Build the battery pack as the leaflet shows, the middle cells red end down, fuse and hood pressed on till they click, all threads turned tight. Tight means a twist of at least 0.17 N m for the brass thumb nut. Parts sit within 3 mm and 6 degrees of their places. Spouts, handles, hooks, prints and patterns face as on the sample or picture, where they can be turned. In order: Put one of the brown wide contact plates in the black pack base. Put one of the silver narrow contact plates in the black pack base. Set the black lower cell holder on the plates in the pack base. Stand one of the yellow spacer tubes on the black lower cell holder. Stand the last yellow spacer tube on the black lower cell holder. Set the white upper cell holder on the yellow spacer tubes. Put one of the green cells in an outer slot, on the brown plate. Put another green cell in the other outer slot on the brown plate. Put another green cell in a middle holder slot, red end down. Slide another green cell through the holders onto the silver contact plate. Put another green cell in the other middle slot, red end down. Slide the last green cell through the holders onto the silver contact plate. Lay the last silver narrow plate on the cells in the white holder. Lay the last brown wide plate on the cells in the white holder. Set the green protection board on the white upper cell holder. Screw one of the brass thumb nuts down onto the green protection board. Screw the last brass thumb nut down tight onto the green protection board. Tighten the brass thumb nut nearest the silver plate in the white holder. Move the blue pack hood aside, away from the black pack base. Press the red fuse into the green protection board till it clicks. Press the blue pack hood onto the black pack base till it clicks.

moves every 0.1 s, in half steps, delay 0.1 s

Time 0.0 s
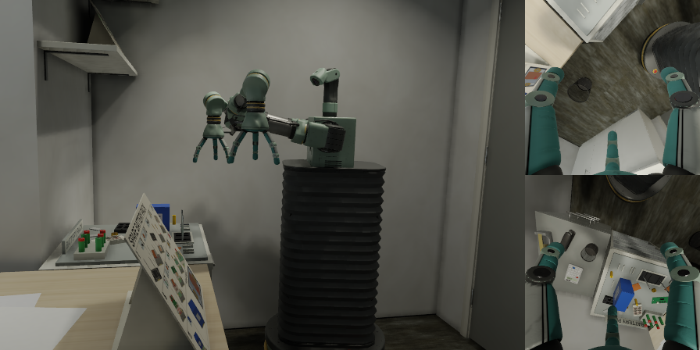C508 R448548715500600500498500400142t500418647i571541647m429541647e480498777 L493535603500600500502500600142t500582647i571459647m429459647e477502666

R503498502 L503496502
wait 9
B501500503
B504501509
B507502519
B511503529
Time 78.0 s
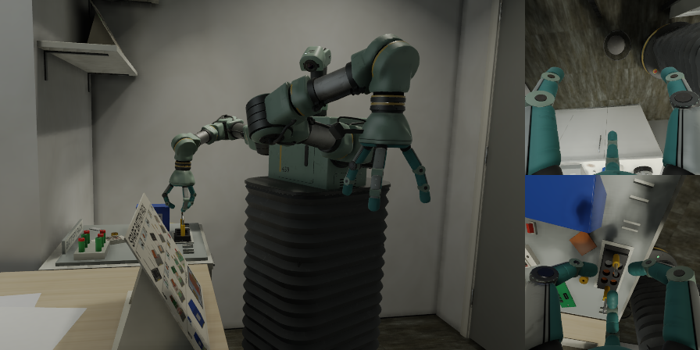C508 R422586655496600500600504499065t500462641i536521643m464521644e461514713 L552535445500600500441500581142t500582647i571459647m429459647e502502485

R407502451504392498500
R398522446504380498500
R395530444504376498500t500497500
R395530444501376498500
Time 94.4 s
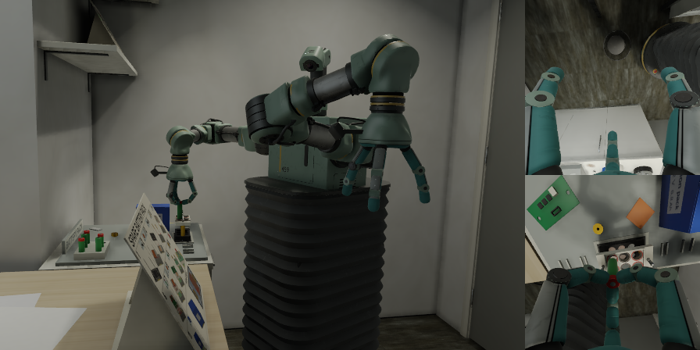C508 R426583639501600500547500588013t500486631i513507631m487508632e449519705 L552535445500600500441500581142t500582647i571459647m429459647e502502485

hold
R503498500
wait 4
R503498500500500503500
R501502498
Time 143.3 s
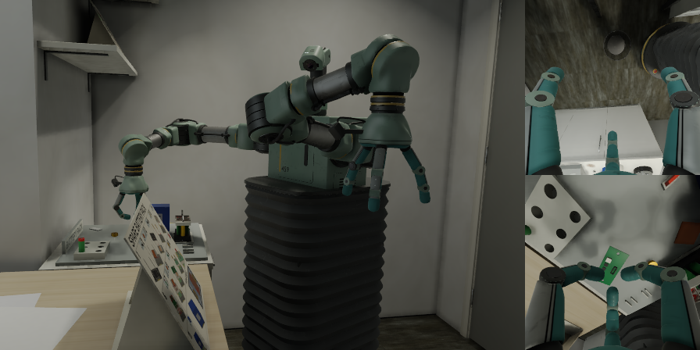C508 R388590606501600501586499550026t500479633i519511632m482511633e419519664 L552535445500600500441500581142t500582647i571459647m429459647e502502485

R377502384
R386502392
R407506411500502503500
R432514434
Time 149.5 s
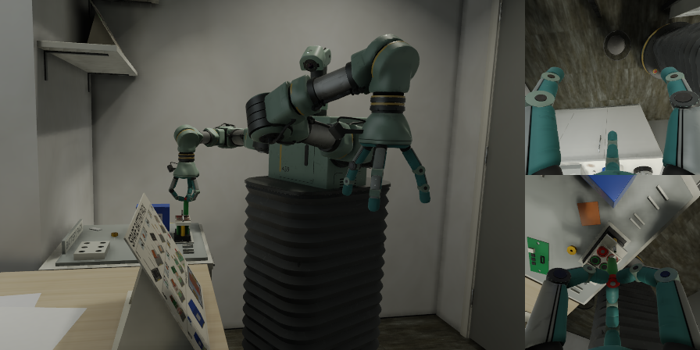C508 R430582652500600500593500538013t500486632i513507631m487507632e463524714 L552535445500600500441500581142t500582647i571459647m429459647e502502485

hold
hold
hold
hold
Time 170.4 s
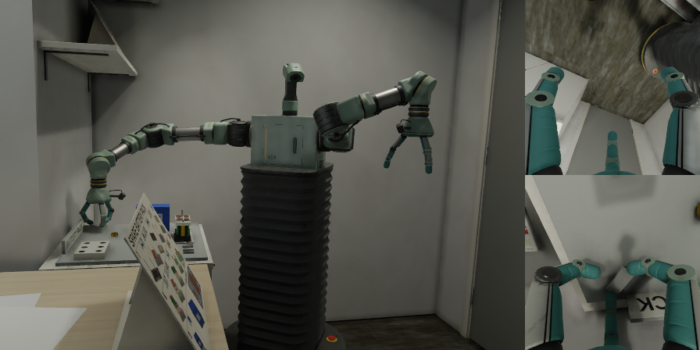C508 R341609670500600500454500411045t500473634i529513635m471514635e383523721 L615535582500600500407500536142t500582647i571459647m429459647e551502589

R545386486500448500500
R567422477500420500500
R583452469500400500500
R595472463502386501500
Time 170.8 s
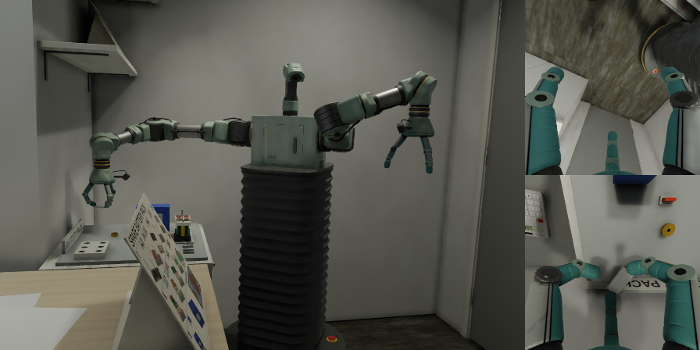C508 R347591668500600499475499403044t500473634i529513635m471513635e384519727 L616535582500600500407500536142t500582647i571459647m429459647e552502589

R600482462502380501500
R602486464500376500500e498488489 Le497504500
R602488464500376500500
R602488464501376498500
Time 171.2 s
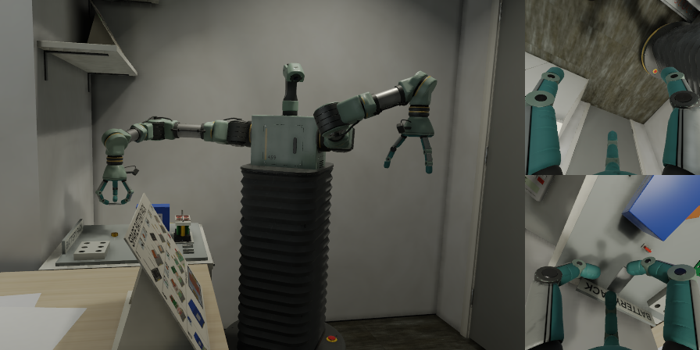C508 R363588661499600500546500411044t500473634i529513635m471513635e384517728 L615535582500600500407500536142t500582647i571459647m429459647e552502589

R602488464501376498500
R602490464501376498500
R601490461500376500500
R603490462500376500500
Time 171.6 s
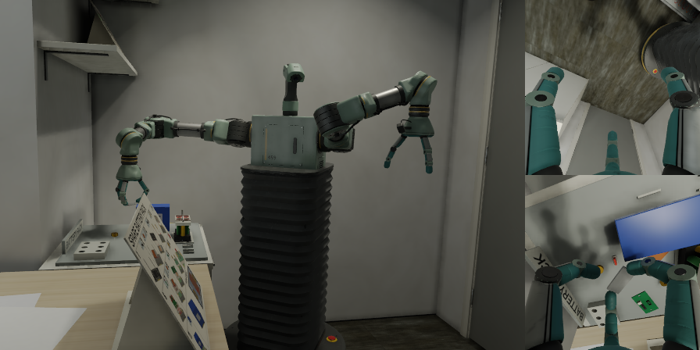C508 R377586656500600500588500452044t500473634i529513635m471513635e384516726 L615535582500600500407500536142t500582647i571459647m429459647e551502589

R603488462500376500500e498480446
R602488464500376500500e500472440
R600488462500376500500e501474436
R600488462500376500500e504472428
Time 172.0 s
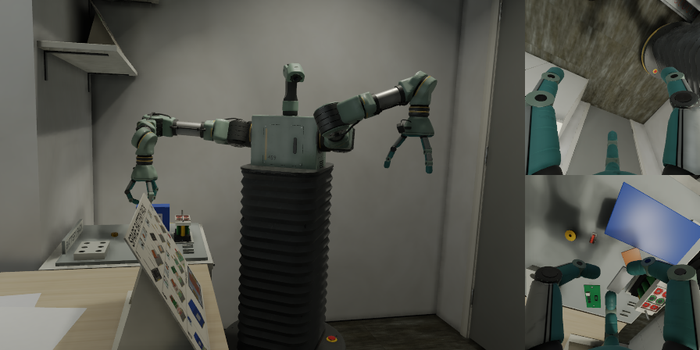C508 R393585650499600500598501518044t500473634i529513635m471513635e383513719 L615535582500600500407500536142t500582647i571459647m429459647e551502589

R600488462501376498500
R602490464501376498500
R601490465501378498500
R601492465500378500500
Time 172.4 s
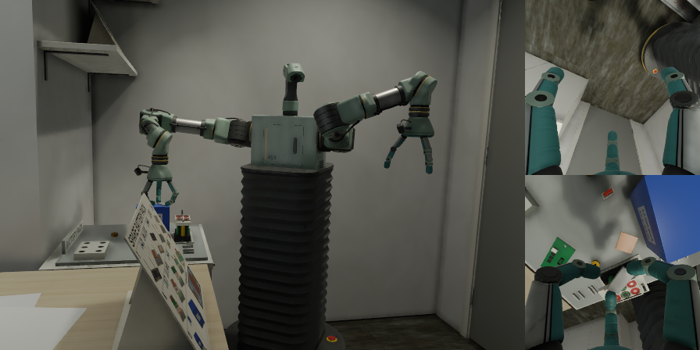C508 R408584643499600500565500576044t500473634i529513635m471513635e384509707 L616535582500600500407500536142t500582647i571459647m429459647e551502589

R596498464498382499500
R585516469498394499500e522484414
R571536475498414499500
R549550484500442500500
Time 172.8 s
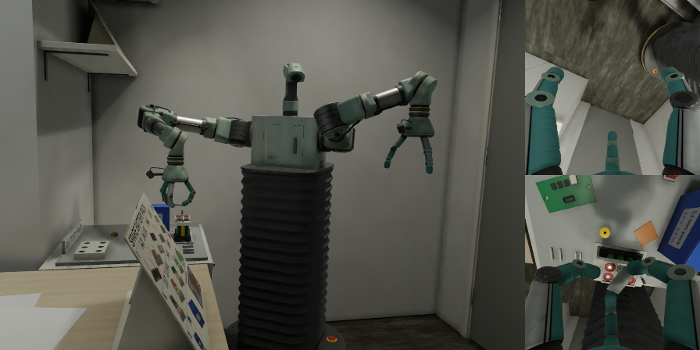C508 R424584637500600500506500600044t500473634i529513635m471513635e386506694 L616535582500600500407500536142t500582647i571459647m429459647e551502589

R529552491500466500500
R512540497
R503526500
R500514503
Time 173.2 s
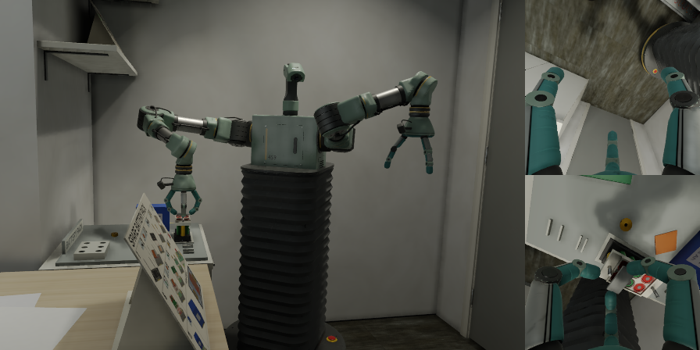C508 R430592635500600500480500598044t500473634i529513635m471513635e388508686 L616535582500600500407500536142t500582647i571459647m429459647e551502589

hold
R500502503
R502500501
hold
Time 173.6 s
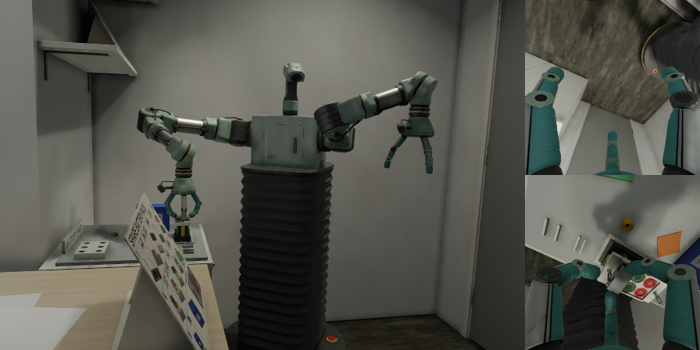C508 R430594635500600500479500598044t500473634i529513635m471513635e388509686 L616535582500600500407500536142t500582647i571459647m429459647e552502589

hold
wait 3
R502498501t500499501i492499498m507499498
R502500501500498500500t500498501i494500499m506500499
Rt500497501i496501499m504501499
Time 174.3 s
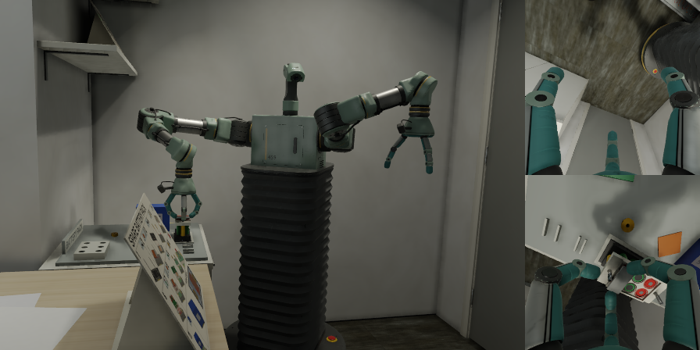C508 R430594635500600500479500598045t500472634i529513635m471514635e388509686 L616535582500600500407500536142t500582647i571459647m429459647e552502589

R500502503t500497501i497502499m503501499
Rt500497501
Ri498501500m502501500
R502500501
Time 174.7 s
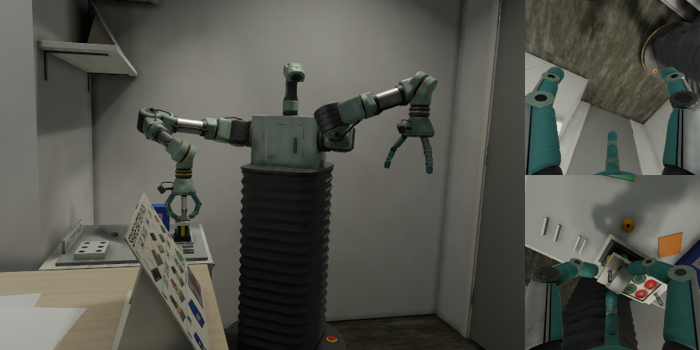C508 R430595635500600500479500598048t500469635i529515636m471515636e388509686 L616535582500600500407500536142t500582647i571459647m429459647e552502589

R502502501t500499500
Rm501500499
Ri499501499
R500498500
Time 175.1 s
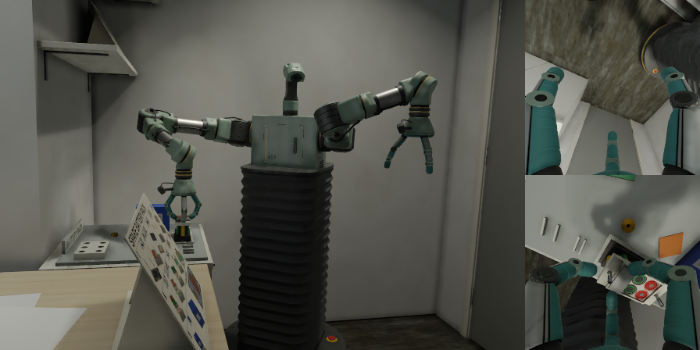C508 R430595635500600500479500598049t500468635i529515636m471516636e388510686 L616535582500600500407500536142t500582647i571459647m429459647e552502589

R501498498m501500500
Ri499500500
hold
Rt500500499i498499499m502500499
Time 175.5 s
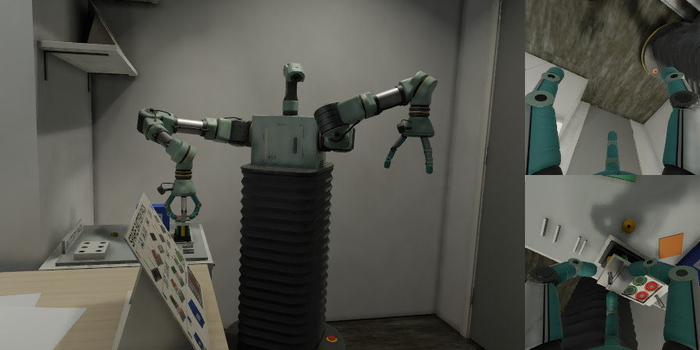C508 R430595635500600500479500598050t500467635i529516635m471516636e388510685 L616535582500600500407500536142t500582647i571459647m429459647e552502589

hold
hold
hold
hold
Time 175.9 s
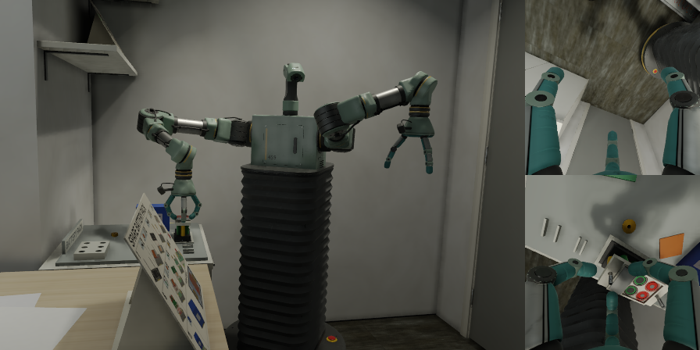C508 R430595635500600500479500598050t500468635i529516635m471516635e389510685 L616535582500600500407500536142t500582647i571459647m429459647e552502589

R500498503
hold
hold
hold
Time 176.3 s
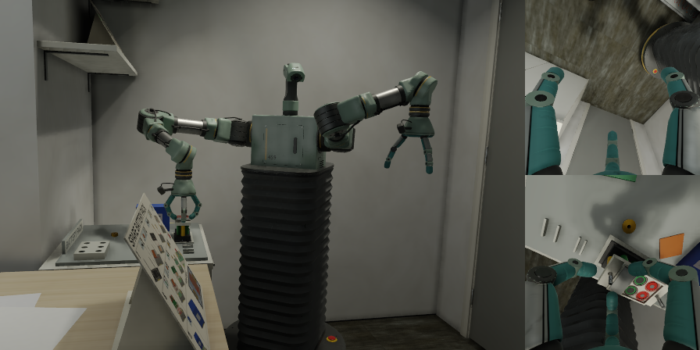C508 R430595635500600500479500598050t500468634i529516635m471516635e388510685 L616535582500600500407500536142t500582647i571459647m429459647e552502589

hold
hold
R502498501
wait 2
R502496501
R502492501
R502488501t500499501i499500500m501500500
R502484501t500498501i501502501m499501501
R502484501t500497502i502502502m498502502
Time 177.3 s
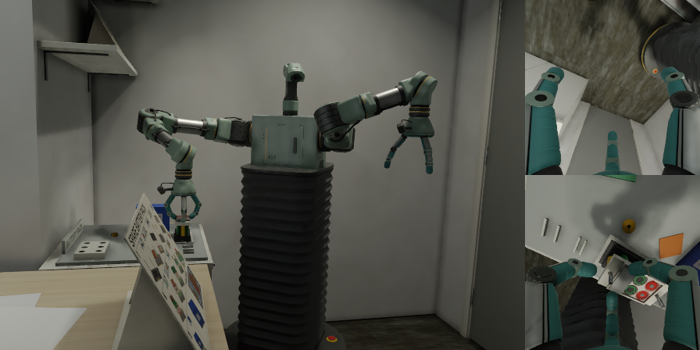C508 R430595635500600500479500598050t500467635i529516635m471516635e389509685 L616535582500600500407500536142t500582647i571459647m429459647e552502589

R502482501
R500484503t500499501
R500486503
hold
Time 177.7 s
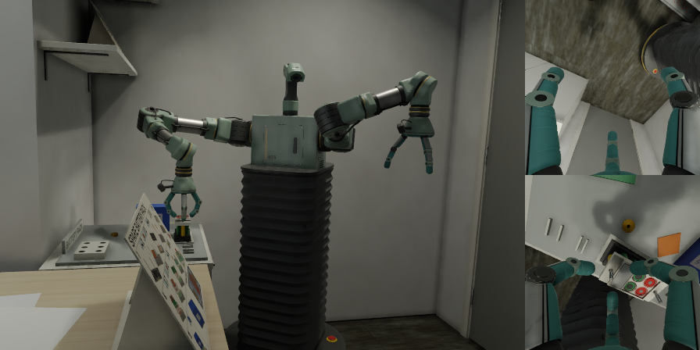C508 R430593634500600500479500598055t500465637i531518637m469518637e389508686 L616535582500600500407500536142t500582647i571459647m429459647e552502589

hold
R502496501t500499501
hold
hold
R492480507t500494507i507504509m493504509
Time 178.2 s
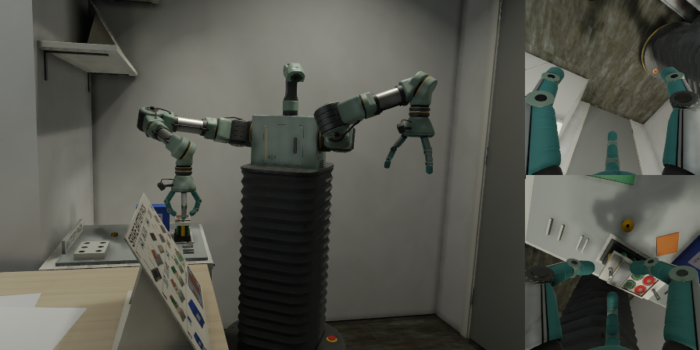C508 R430592635500600500479500598055t500464638i531518637m469518637e388508686 L616535582500600500407500536142t500582647i571459647m429459647e552502589

R479464514t500487508i513508509m487508509
R452458531
R424466548499500502500
R397486565498502503500t500498501
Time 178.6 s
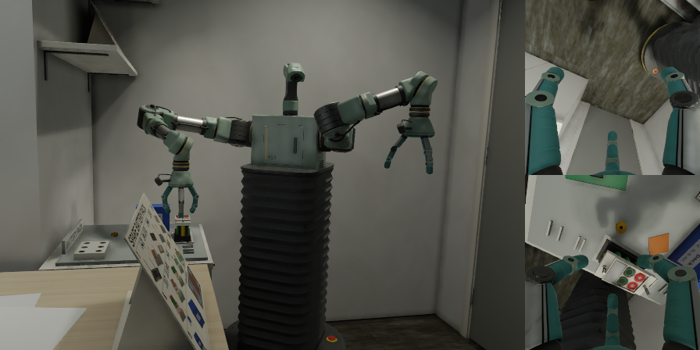C508 R426587637500600500479500598082t500452646i542525646m458525646e387506690 L616535582500600500407500536142t500582647i571459647m429459647e552502589

R382504572t500498501
R386528570498502503500e483544617
R402550562498500503500e490548594
R428574546e494550558
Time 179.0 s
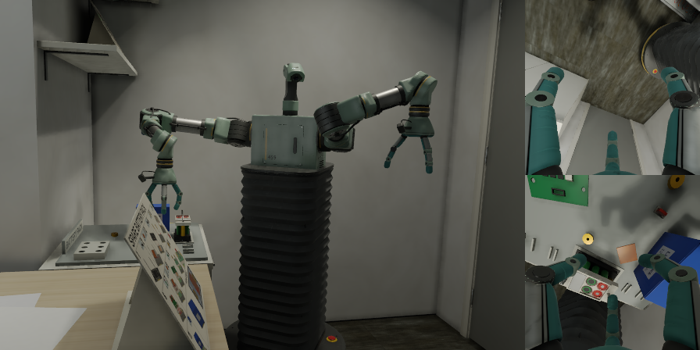C508 R408588647499600498480502598085t500450647i543525646m457525646e384509709 L616535582500600500407500536142t500582647i571459647m429459647e552502589

R452586531e496550529
R474584518e499540502
R488570509
R498548503
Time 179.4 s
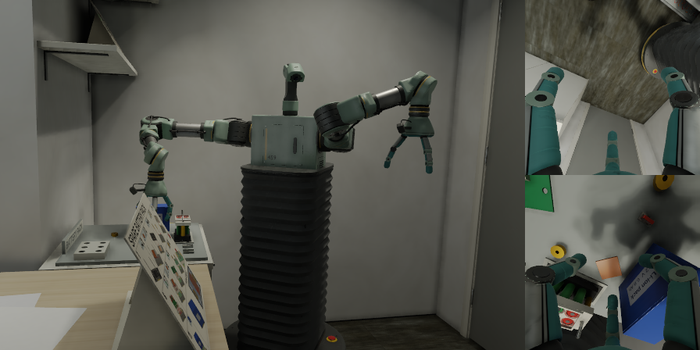C508 R400602652498600498479501598085t500449647i543525646m457526646e383517717 L615535582500600500407500536142t500582647i571459647m429459647e552502589

R502528501
R502514501
R503506502
R502502501
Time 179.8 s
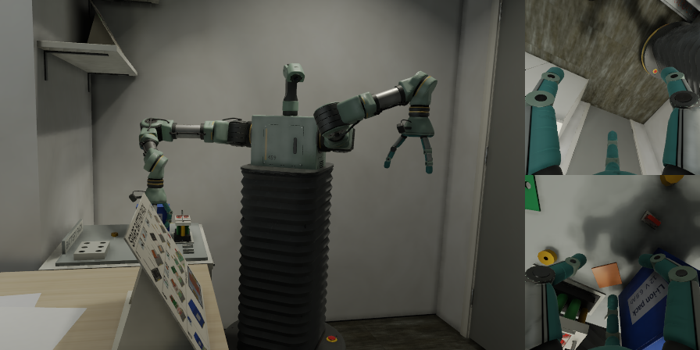C508 R399607653498600498479502598085t500449647i543525646m457526646e383519716 L616535582500600500407500536142t500582647i571459647m429459647e551502589

hold
hold
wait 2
R504508501
R506516502
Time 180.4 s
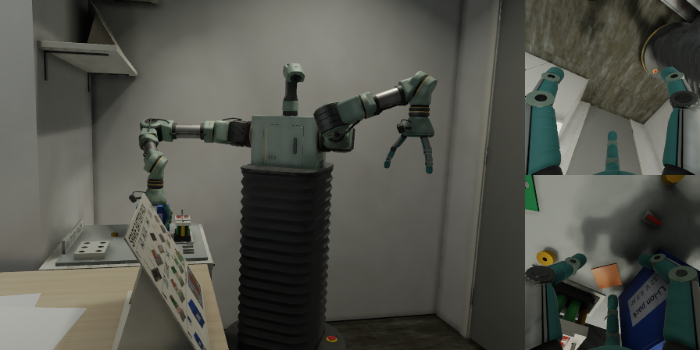C508 R399607653498600498479502598085t500449647i543525646m457526646e383519716 L616535582500600500407500536142t500582647i571459647m429459647e551502589

R506522502
R503520502
hold
R502504501
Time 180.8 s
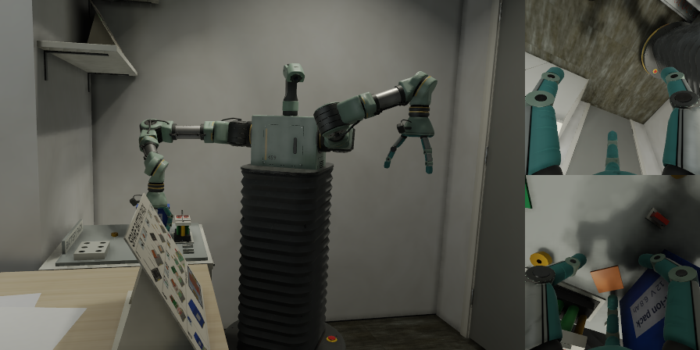C508 R400611653498600498479502598085t500449647i543525646m457526646e383521714 L615535582500600500407500536142t500582647i571459647m429459647e551502589

R502500501
R501498498
R498498496
R496496492
R494496491
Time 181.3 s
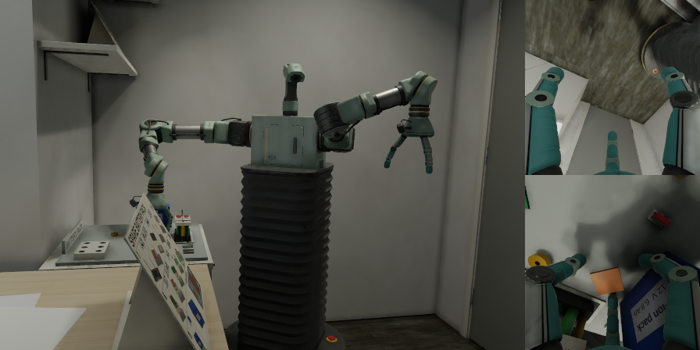C508 R400612652498600498479502598085t500449647i543525646m456526646e383521714 L616535582500600500407500536142t500582647i571459647m429459647e551502589

R494496488
R490496483
R487498478
R485496474
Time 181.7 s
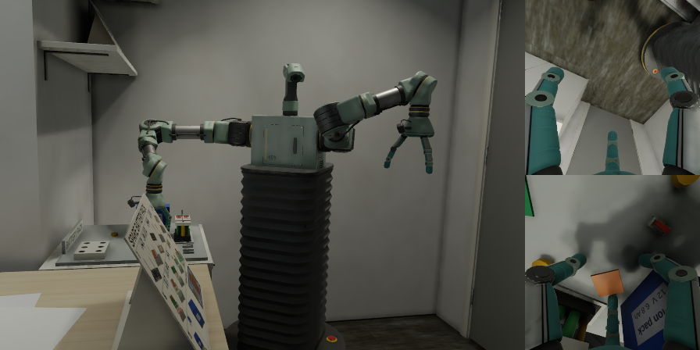C508 R398612650498600498479502598085t500449647i543525646m456526646e383521713 L616535582500600500407500536142t500582647i571459647m429459647e551502589

R485496474
R490496480
R494496488
R500488497
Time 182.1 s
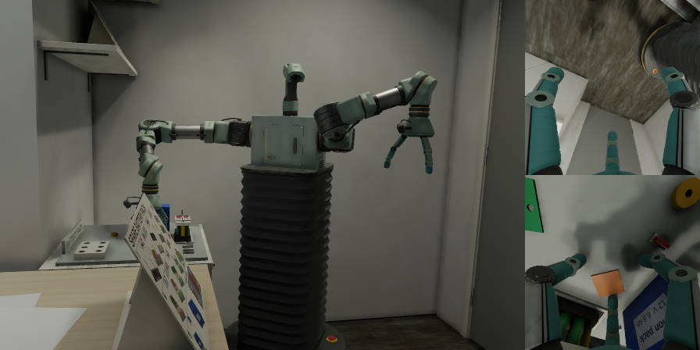C508 R396611646498600498479501598085t500449647i543525646m456526646e383521709 L616535582500600500407500536142t500582647i571459647m429459647e551502589

R502482501
R500480503
hold
hold
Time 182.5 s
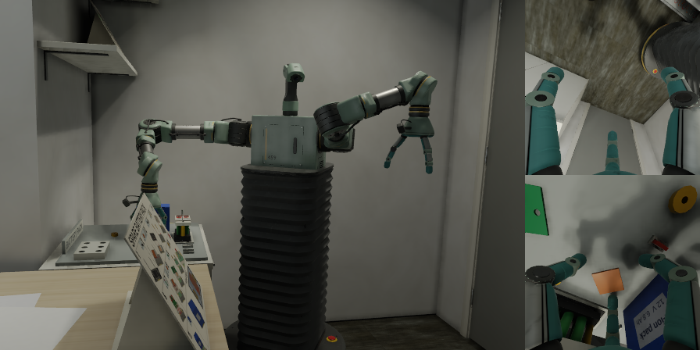C508 R396610646498600498479502598085t500449647i543525646m456526646e383520709 L616535582500600500407500536142t500582647i571459647m429459647e551502589

hold
hold
R502470501
R503438502t500504500i496497501m504497501
R504400501499492502500t500512494i490494493m510493494
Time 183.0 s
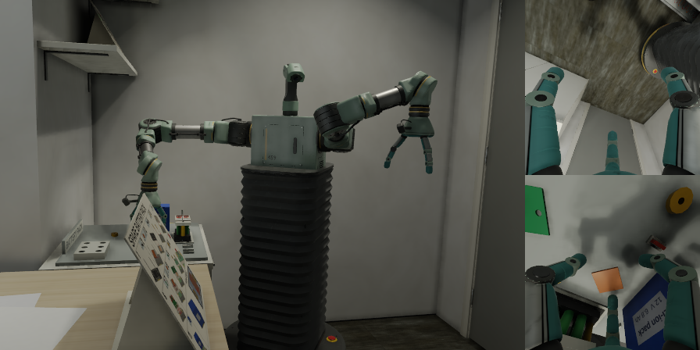C508 R395608646498600498479502598085t500450647i543525646m456526646e383519711 L615535582500600500407500536142t500582647i571459647m429459647e552502589

R506382502500478500500t500512493i490494493m510494493
R505390504502454501500t500510495i493496499m508496499e501458518
R506414505503428500500t500516495i481489493m520489493e502464507
R510448507504404501500t500501497i498499496m502499496e503468500
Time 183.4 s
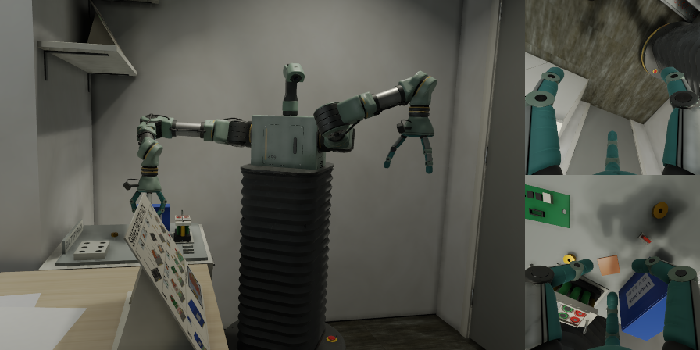C508 R396591646497600497466502594058t500464640i533519642m468519642e383513715 L616535582500600500407500536142t500582647i571459647m429459647e551502589

R512472507504388501500t500507498i489493495m511493495
R512488507503378502500t500492501i508504500m492504499
R512494507503374502500t500501500i497498498m502499498e500502497
R512496507503372502500t500494500i508505501m492505501
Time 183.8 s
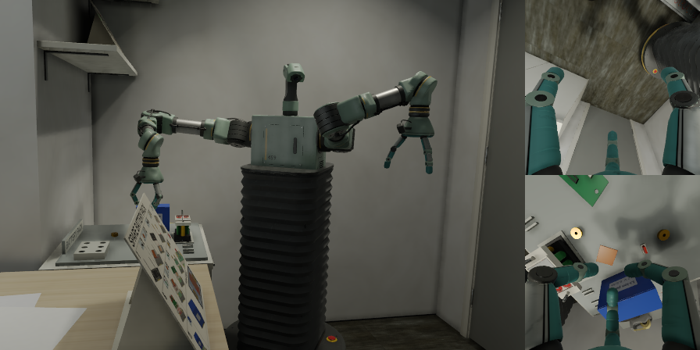C508 R397587647498600498424500565041t500469639i524514637m476514637e384510715 L616535582500600500407500536142t500582647i571459647m429459647e551502589

R512498507504372501500t500498499m495503501
R512496507503372500500t500498499
R512496507503372500500
R512496507503372500500t500500499
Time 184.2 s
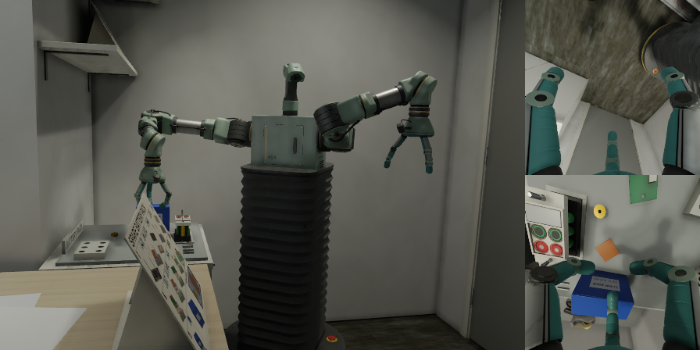C508 R399586647499600499400499502055t500464638i531518638m470518638e384511715 L615535582500600500407500536142t500582647i571459647m429459647e551502589

R512502507503374500500
R511522506503386500500
R511548506501404498500t500499501
R508580503500432500500
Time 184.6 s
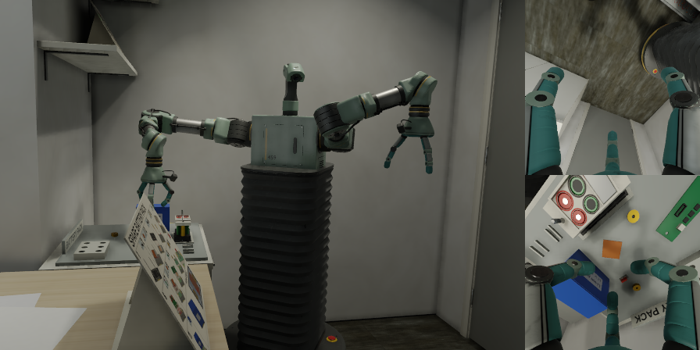C508 R400587648500600500421499438056t500465637i532518638m469518638e384510715 L616535582500600500407500536142t500582647i571459647m429459647e551502589

R505600504500458500500
R503598502500480500500
R503582502
R502554501
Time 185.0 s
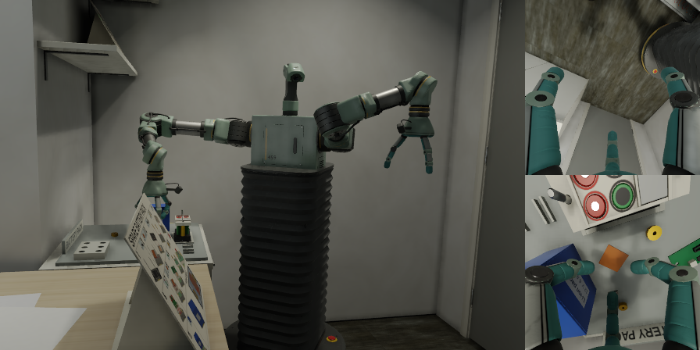C508 R401601649500600500444500417056t500464638i532518638m469518638e383514711 L616535582500600500407500536142t500582647i571459647m429459647e551502589

R502532501
R502514501
R503506502
hold
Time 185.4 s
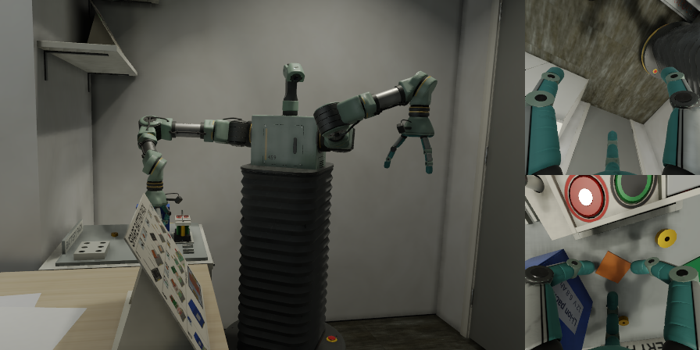C508 R401609649500600500445500417056t500464638i532518638m469518638e383517709 L616535582500600500407500536142t500582647i571459647m429459647e551502589

R502500501
hold
hold
hold
R503508502
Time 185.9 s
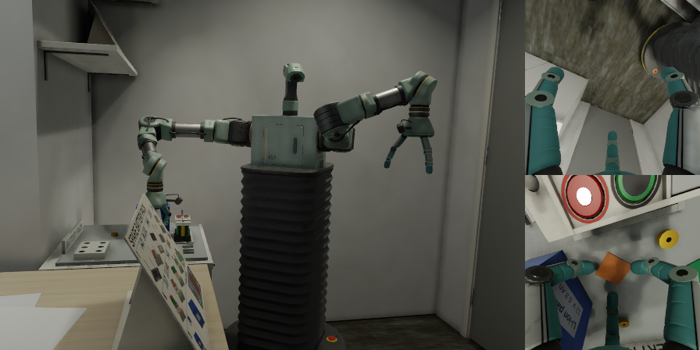C508 R401609649500600500445500417056t500464638i532518638m469518638e383518709 L616535582500600500407500536142t500582647i571459647m429459647e551502589

R505518504
R506522505
R505518504
R503512502
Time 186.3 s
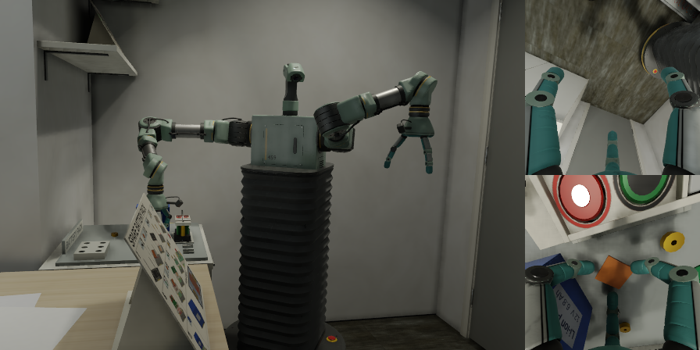C508 R402613649500600500445500417056t500464638i532518638m469518638e383519708 L616535582500600500407500536142t500582647i571459647m429459647e551502589

R502508501
R502506501
R502504501
R502502501
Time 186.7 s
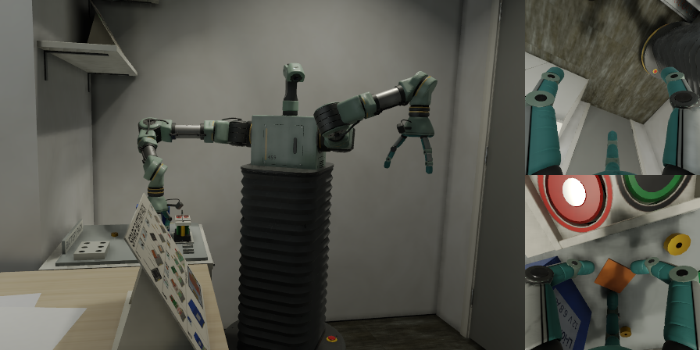C508 R402614649500600500445500417056t500464638i532518638m469518638e383519707 L616535582500600500407500536142t500582647i571459647m429459647e551502589

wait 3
Rt500502498i497498496m502499496
Rt500504497i498499499m501499499
R500502500t500505499i495497499m504497499
Rt500506498i492495498m508496498
